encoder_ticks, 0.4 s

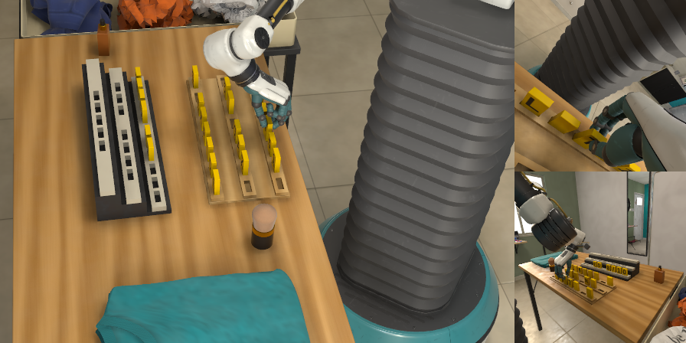R joints -6 34 99 68 -105 -122, 263 -322 63, 11 8 -99, -63 78 -1, 6, tips 15 36 125, 24 57 126, 7 57 126, -10 40 62, -21 40 56. Torso joints 448. Base. Camera 1541 267 1322, -64 -30 -71, -48 87 6
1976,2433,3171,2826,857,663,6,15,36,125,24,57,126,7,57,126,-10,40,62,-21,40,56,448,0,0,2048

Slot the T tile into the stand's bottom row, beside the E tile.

1915,2653,3294,3061,1046,906,0,16,52,120,23,50,124,6,49,123,-10,40,58,-21,41,53,449,0,0,2048
